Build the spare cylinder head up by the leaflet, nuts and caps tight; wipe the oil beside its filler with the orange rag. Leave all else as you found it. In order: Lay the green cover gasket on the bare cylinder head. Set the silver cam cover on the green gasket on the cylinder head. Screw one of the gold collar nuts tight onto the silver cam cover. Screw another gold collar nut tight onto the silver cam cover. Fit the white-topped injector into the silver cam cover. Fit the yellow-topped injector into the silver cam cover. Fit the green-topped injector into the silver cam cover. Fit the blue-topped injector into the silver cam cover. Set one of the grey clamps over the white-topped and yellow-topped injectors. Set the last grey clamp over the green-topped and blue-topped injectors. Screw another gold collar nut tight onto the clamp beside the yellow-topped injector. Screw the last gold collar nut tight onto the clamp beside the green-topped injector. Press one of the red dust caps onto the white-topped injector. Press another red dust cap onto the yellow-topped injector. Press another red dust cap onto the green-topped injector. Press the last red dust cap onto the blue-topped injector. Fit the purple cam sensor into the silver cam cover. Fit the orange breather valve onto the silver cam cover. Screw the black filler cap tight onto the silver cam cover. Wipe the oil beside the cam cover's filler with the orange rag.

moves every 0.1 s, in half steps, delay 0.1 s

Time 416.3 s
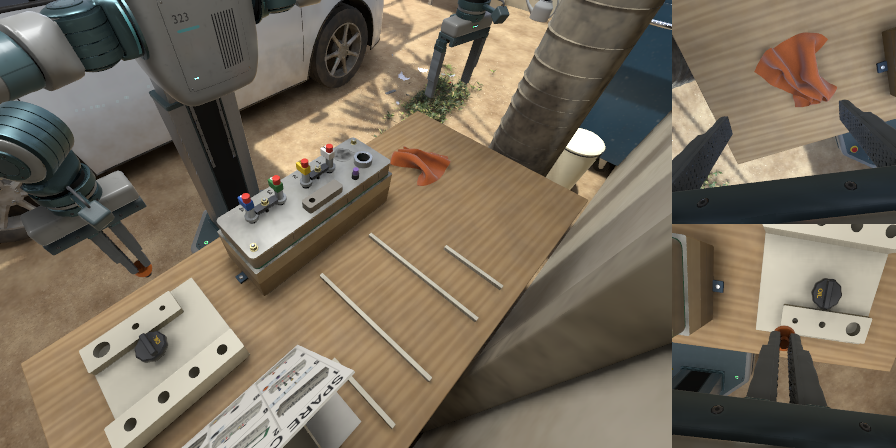C552 R416622321500600500428500431011e332565318 L576614453500600500417500445128e558561535

R633436586
R635438586
R635436586
R635438586e666450489
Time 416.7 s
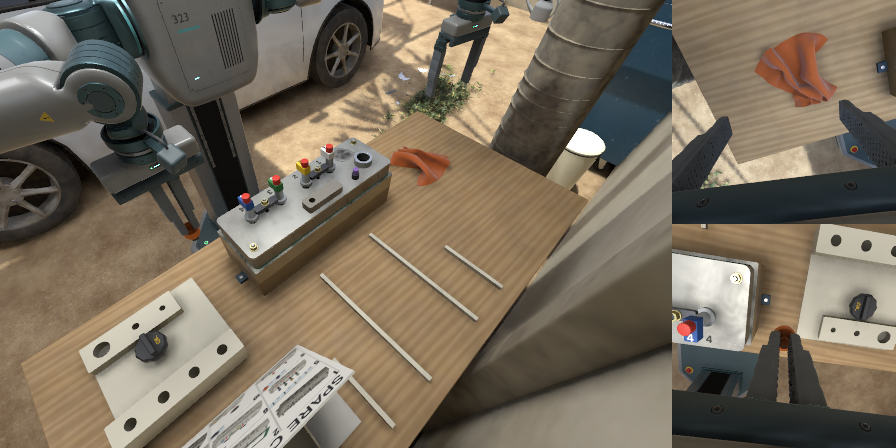C552 R438612334500600500428500431011e358559312 L576614453500600500417500445128e558561535

R633436586
R633436586
R633436584
R633438584
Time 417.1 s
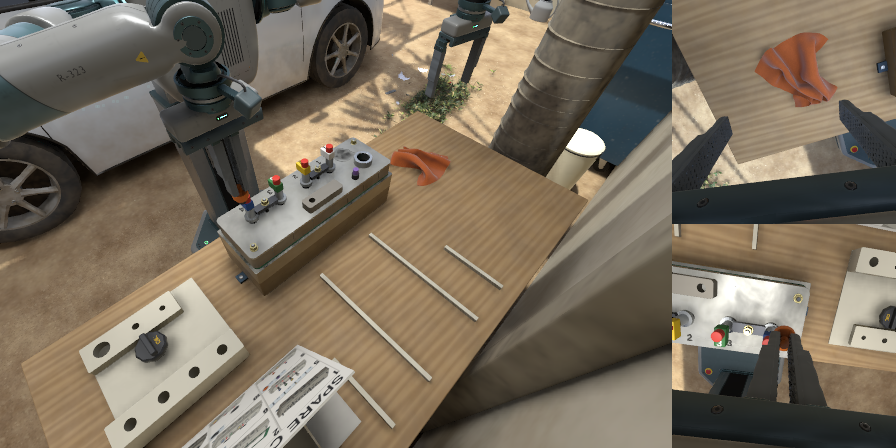C552 R460602348499600500428500431011e385550314 L576614453500600500417500445128e558560535

R629444582
R614462574
R595488563e606478541
R565526544e573504527
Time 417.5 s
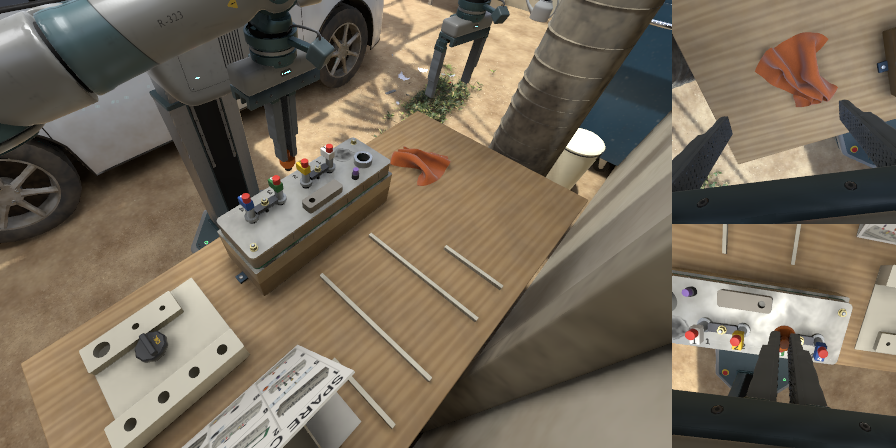C552 R480595361499600500428500431011e407544321 L576615453500600500417500445128e558561535

R539560527
R519590512
R505602505
R500578502
